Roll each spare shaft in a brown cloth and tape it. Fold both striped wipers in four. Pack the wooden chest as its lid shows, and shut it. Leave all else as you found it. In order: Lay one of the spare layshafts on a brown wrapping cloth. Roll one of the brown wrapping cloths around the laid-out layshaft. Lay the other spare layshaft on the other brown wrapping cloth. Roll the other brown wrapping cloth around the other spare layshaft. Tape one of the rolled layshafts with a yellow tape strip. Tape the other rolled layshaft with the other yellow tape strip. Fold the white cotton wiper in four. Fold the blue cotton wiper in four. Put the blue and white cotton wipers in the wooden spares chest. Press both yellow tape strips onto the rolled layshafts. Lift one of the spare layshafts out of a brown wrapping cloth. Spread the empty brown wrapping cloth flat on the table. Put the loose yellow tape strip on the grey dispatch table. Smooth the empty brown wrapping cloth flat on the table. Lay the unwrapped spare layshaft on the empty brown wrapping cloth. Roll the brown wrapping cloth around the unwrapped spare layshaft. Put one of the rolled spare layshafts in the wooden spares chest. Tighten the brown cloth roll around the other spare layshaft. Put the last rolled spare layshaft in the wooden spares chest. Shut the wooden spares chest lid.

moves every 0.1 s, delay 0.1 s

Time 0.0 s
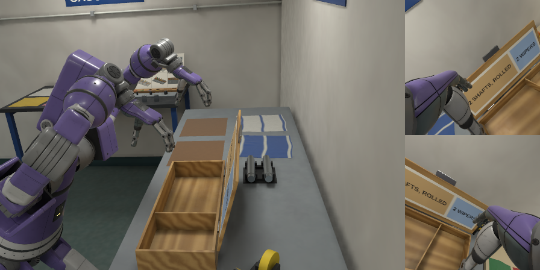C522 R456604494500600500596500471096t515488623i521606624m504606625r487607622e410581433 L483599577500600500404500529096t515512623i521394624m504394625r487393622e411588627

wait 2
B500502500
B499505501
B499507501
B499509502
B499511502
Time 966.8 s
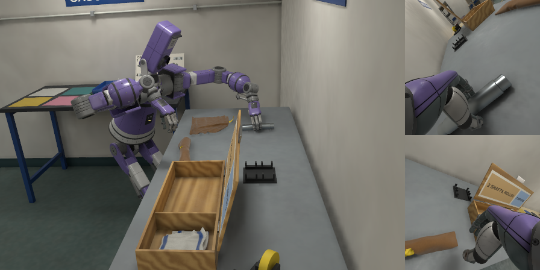C522 R452647645500600501575501434040t515519624i521574625m504574625r488575622e363614635 L562688741509600500501500600046t515484624i521423626m504422626r487422622e518630823

L500503500501500510500
L500503501500500508500
L500502500500500506500
L501501500500499504500
hold
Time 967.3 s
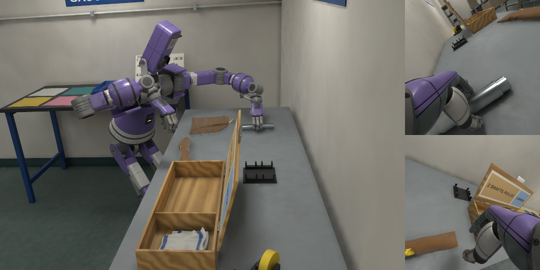C522 R452647645500600501575501434040t515519624i521574625m504574625r488575622e363614635 L562689741495600500501500600046t515484624i521423626m504423625r487422622e520631819

hold
hold
Lt500495500i500506500m500505500r500505500
hold
Lt500495500i500506500m500505500r500505500
Lt500495500i500507500m500505500r500505500
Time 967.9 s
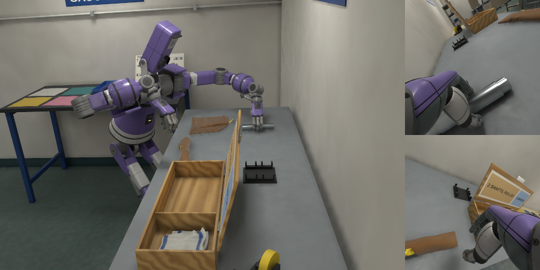C522 R452647645500600501575501434040t515519624i521574625m504574625r488575622e363614635 L562690741495600500501500600037t515480625i521428626m504427625r487427622e520631819

Lt500496500i500507500m500505500r500505500
Lt500496500i500504500m500505500r500505500
Lt500495500i500501499m500505500r500501500
Lt500499500i500504499m500501500r500501500
Lt501488497i500511498m500503499r500503499
Lt502477492i499517495m500506497r501505499
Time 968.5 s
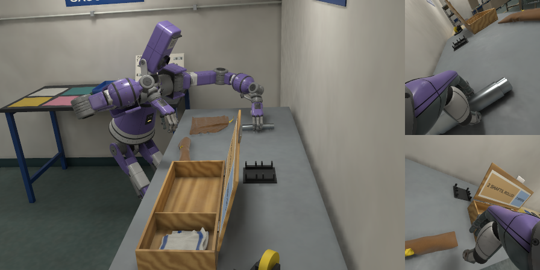C522 R452647645500600501575501434040t515519624i521574625m504574625r488575622e363614635 L562689740495600500501500600029t515476625i521432626m504432626r487431622e520631819

Lt503469488i499521493m500509496r501506498
hold
Lt503470489i499521493m500509497
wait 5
L500498501
L500497501501500500500
L499494501
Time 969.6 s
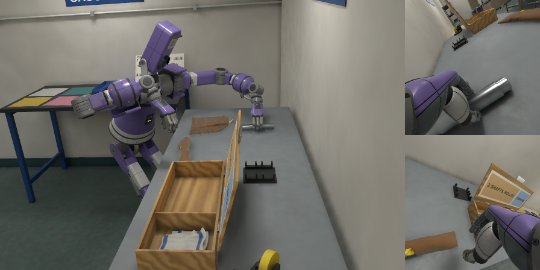C522 R452647645500600501575501434040t515519624i521574625m504574625r488575622e363614635 L562690741495600500501500600025t515473624i521433626m504433625r488432621e520631819

L499491501
L499488500
L499485499
L498485499
L499482500
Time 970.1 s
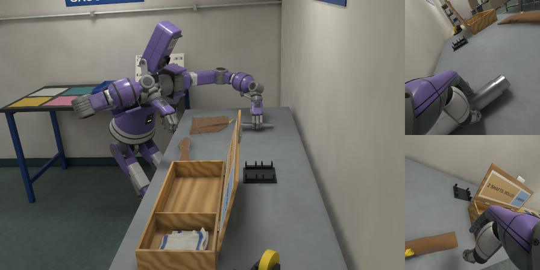C522 R452647645500600501575501434040t515519624i521574625m504574625r488575622e363614635 L561687741494600501501499600025t516474624i521434626m504433625r488432621e519630820

L499485500
L499489500
L499494500
hold
Lt500470489r500503499
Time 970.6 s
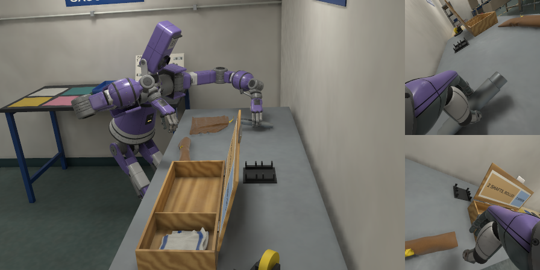C522 R452647645500600501575501434040t515519624i521574625m504574625r488575622e363614635 L561684741494600500501500600025t516474624i521434626m504433625r488433621e519630820

hold
hold
L499497500
L499499500
L500502500
L500504500
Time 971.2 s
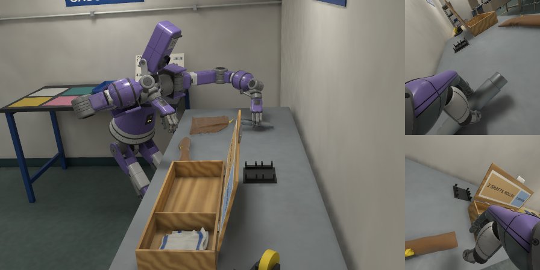C522 R452647645500600501575501434040t515519624i521574625m504574625r488575622e363614635 L561684741495600500501500600025t516474624i521434626m504433625r487433621e519630820

L500506500e501499499
L500506500e500499500
L500503500e500500500
L500501500e501500498
L500499500e500499500
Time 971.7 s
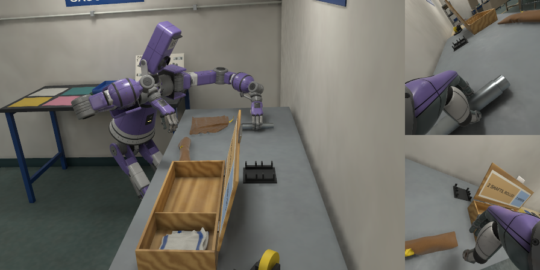C522 R452647645500600501575501434040t515519624i521574625m504574625r488575622e363614635 L561689741495600500501500600025t516474624i520434626m504433625r487433621e519630820

Le500499500
hold
L499496500
L499501500t499477492i500516495m501506498r500502500
Lt500492498i500505498m500502499r500501500
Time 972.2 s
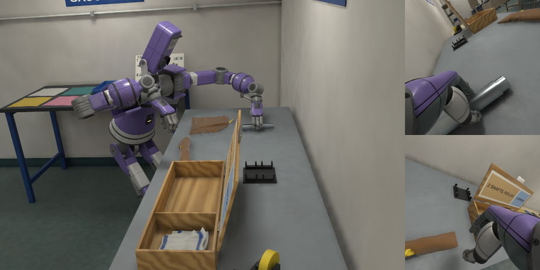C522 R452647645500600501575501434040t515519624i521574625m504574625r488575622e363614635 L562689741495600500501500600025t516474624i520434626m504433625r487433621e519630820

Lt500501500i500499500m500499500r500499500
Lt500501500i500498500m500499500r500498500
Lt500501500i500498500m500498500r500497500
Lt500501500i500498500m500497500r500497500
Lt500504500i500494500m500494500r500494500
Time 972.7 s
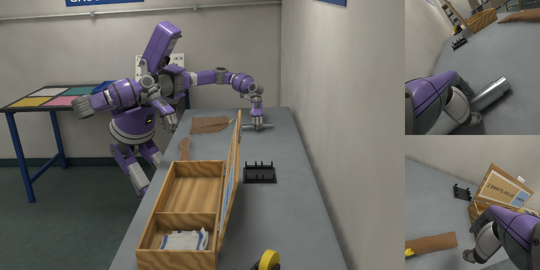C522 R452647645500600501575501434040t515519624i521574625m504574625r488575622e363614635 L561689741495600500501500600030t516477625i521431626m504432625r487431621e520630820

Lt500507499i500493499m500493500r500493500
Lt500505499m500496500r500496500
Lt500502500i500498500
hold
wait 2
Lm500499501
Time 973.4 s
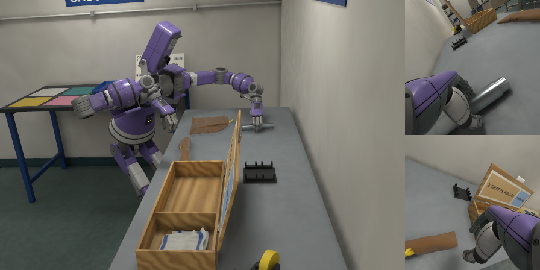C522 R452647645500600501575501434040t515519624i521574625m504574625r488575622e363614635 L561689741495600500501500600043t515482624i521424626m504424626r487424621e520630820

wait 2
L502500500
L504500500500499500500
L505501500
L504501500500499500500
Lm500500499
L501501501
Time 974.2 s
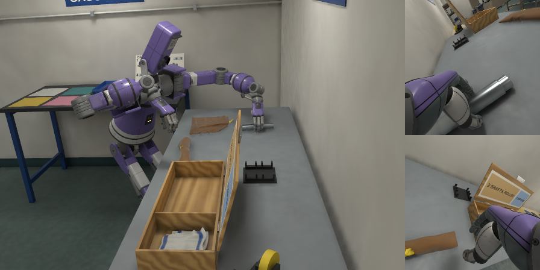C522 R452647645500600501575501434040t515519624i521574625m504574625r488575622e363614635 L563689741495600500500500600043t515482624i521424626m504425625r487424621e520630819

hold
hold
L501500500500499500500
L502500500m500500501
L502500501500499500500i501501499
L502500501500499500500
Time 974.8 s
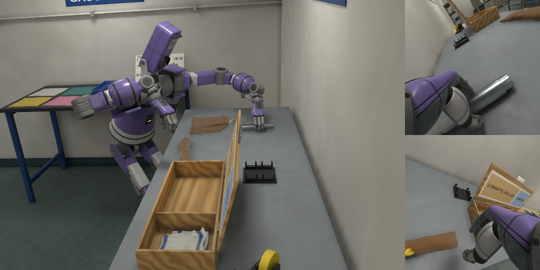C522 R452647645500600501575501434040t515519624i521574625m504574625r488575622e363614635 L564690741495600500499500600043t515482624i521424626m504424625r487424621e520630819

hold
Li500499500
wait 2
Lt500495500i500504500m500505500r500504500
hold
Lt500495500m500505500r500505500
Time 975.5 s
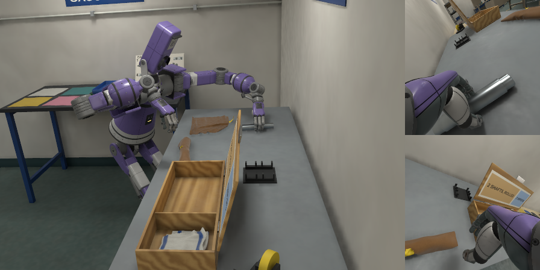C522 R452647645500600501575501434040t515519624i521574625m504574625r488575622e363614635 L564689742495600500498500600038t516480624i521427625m504427625r487426621e520630819

Lt499496500i500504500m500505500r500504500
Lt499496500m500505500r500504500
Lt500496500i500504500m500505500r500504500
Lt500495500i500499500m500499500r500499500
Lt501489498i499505499m500503499r500501500
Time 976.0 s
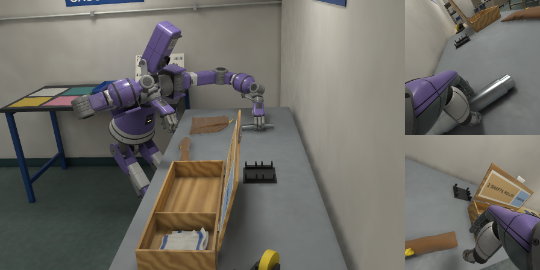C522 R452647645500600501575501434040t515519624i521574625m504574625r488575622e363614635 L564689741495600500498500600029t515475625i521431625m504432626r487431622e520630819

Lt502478493i499511497m500507497r500503499
Lt503471488i499518495m500511496r501505499
Lt503472489r501505499
Lt503471489i500517495m501511497
Lr500505499
hold
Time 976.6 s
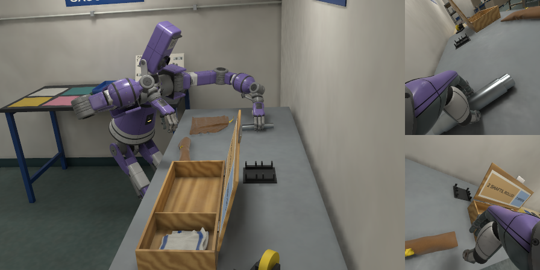C522 R452647645500600501575501434040t515519624i521574625m504574625r488575622e363614635 L564690741495600500498500600025t515473624i522432625m504433625r488432621e520631819

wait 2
L499498501
L499497501
L499494500
L499491500
L498487500
L498484499
L498484499
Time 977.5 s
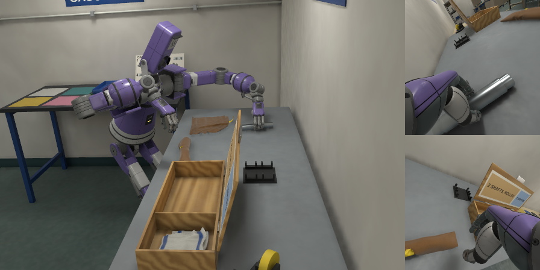C522 R452647645500600501575501434040t515519624i521574625m504574625r488575622e363614635 L564689742495600500498499600025t516473624i522432625m504433625r487432621e520630820

L499482499
L499484500
L499488500
L499493500
Lt501470489
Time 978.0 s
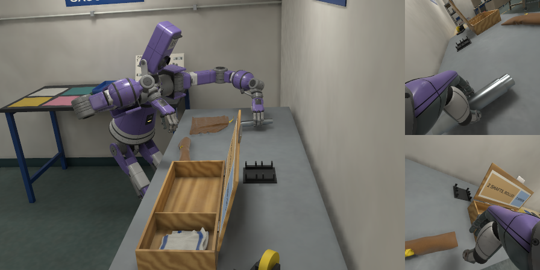C522 R452647645500600501575501434040t515519624i521574625m504574625r488575622e363614635 L563683742495600500498500600025t516473624i522432625m504433625r487433621e519629820

hold
hold
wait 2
L499495500
L498495500
hold
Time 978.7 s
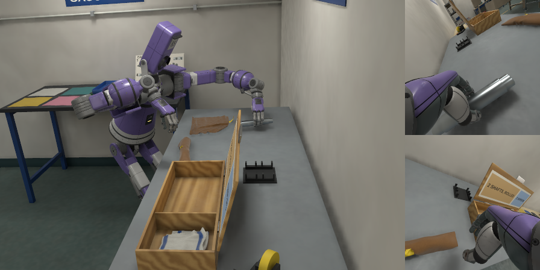C522 R452647645500600501575501434040t515519624i521574625m504574625r488575622e363614635 L563683742495600500498500600025t516473624i522432625m504433625r487433621e519629820

Lt500470489
hold
hold
L498494497500498500500
L495493494500497500500
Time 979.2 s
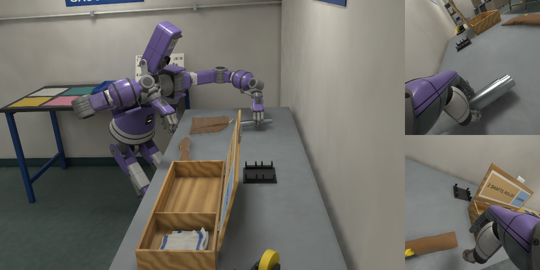C522 R452647645500600501575501434040t515519624i521574625m504574625r488575622e363614635 L563683742495600500498500600025t516473624i522432625m504433625r487432621e519629820

L492492489500496500500
L490491486499495500500
L488490482499493500500
L487489480500492500500
L486489479500492500500
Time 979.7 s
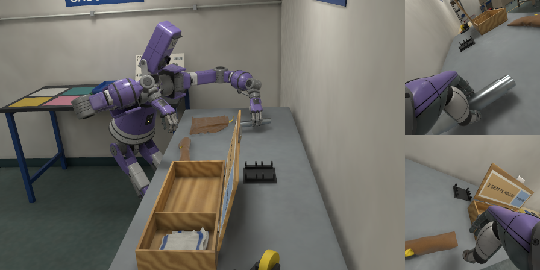C522 R452647645500600501575501434040t515519624i521574625m504574625r488575622e363614635 L559681736495600499489500599025t515473624i522432625m504433625r487432621e519629820

L485491479500492500500e503496494
L484492479499492500500e504495492
L485492480499492500500e504497491
L485492480499491500500e504498491
L485493481500492500500e504498491
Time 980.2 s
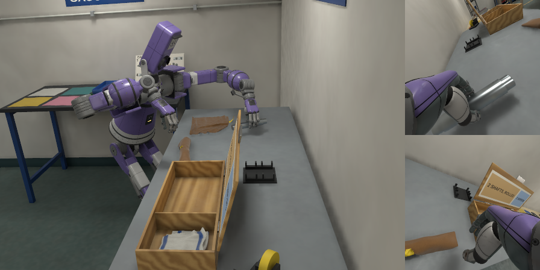C522 R452647645499600501575501434040t515519624i521574625m504574625r488575622e363614635 L553679724495600499475500597025t515473624i522432625m504433625r487432621e521627817

L485493481500492500500e505498488
L485493481500492500500e505498488
L485493481500492500500e505495488
L484494481500492500500
L484493481499491500500
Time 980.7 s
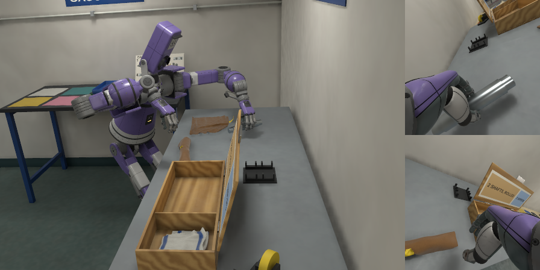C522 R452647645500600501575501434040t515519624i521574625m504574625r488575622e363614635 L545678713495600498460500592025t515473624i522432625m504433625r487432621e525626809

L484493481499491500500
L484493481500492500500
L485494481500492500500
L485494481500492500500
L484494481500492500500
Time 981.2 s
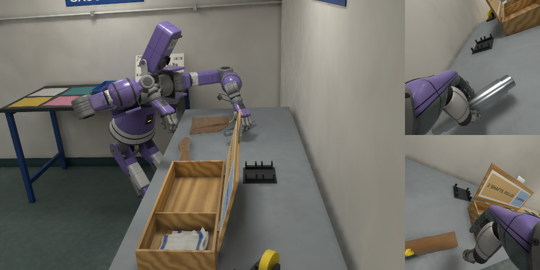C522 R452647645500600501575501434040t515519624i521574625m504574625r488575622e363614635 L538677704495600497448500585025t515473624i522432625m504433625r487432621e527626802

L484494481500492500500
L484495480499492500500e503497475
L483495479499493500500e502496472
L483495478500494500500e501497470
L482494477500494500500e500497468
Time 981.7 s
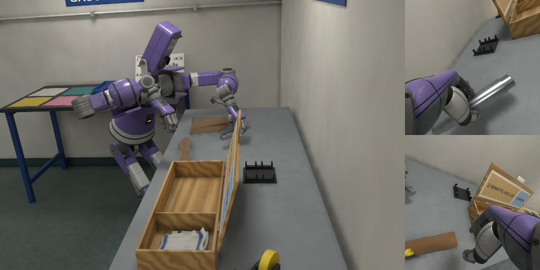C522 R452647645500600501575501434040t515519624i521574625m504574625r488575622e363614635 L531677693496600496436500577025t515473624i522432625m504433625r487432621e529626789

L483494477500494499500e499497468
L483495478500495499500e498498469
L484494478499495500500e497498472
L485494480499495500500e496497474
L486495483500495500500e495497474
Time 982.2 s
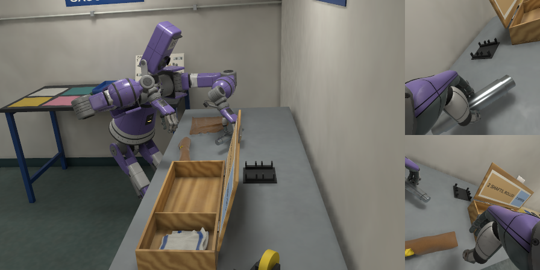C522 R452647645500600501575501434040t515519624i521574625m504574625r488575622e363614635 L523676681496600496429500571025t515473624i522432625m504433625r487432621e529625773

L490496487500497500500e496498481
L493495491500498500500e497498487
L496494496e498498493
L498495499e499498497
Le500498501
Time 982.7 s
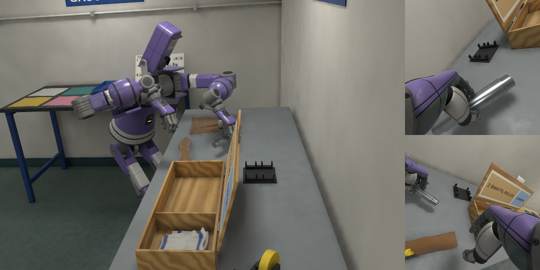C522 R452647645500600501575501434040t515519624i521574625m504574625r488575622e363614635 L518676675497600497425500566025t515473624i522432625m504433625r487432621e528625764

hold
hold
B499500501
Lt500471489r501505499 B495500507
B488501519
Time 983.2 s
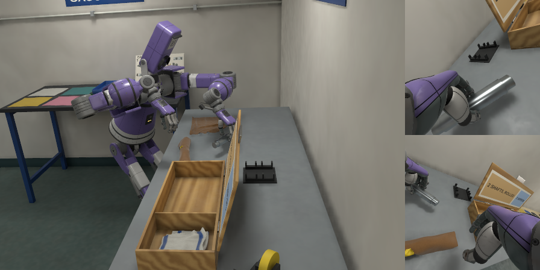C522 R452647645499600501575501434040t515519624i521574625m504574625r488575622e363614636 L519676675496600496425500566025t515473624i522432625m504433625r487432621e527625766

B478501533
B469501547
B462501557
B456501566
B450501573
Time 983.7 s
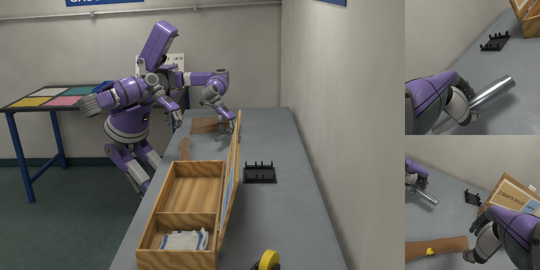C522 R457647660499600501583501444040t515519624i521574625m504574625r488575622e370614639 L519676698497600496418500557025t515473624i522432625m504433625r488432622e517625788

B447501578
B447501579
B449500578
B452500574
B455500568
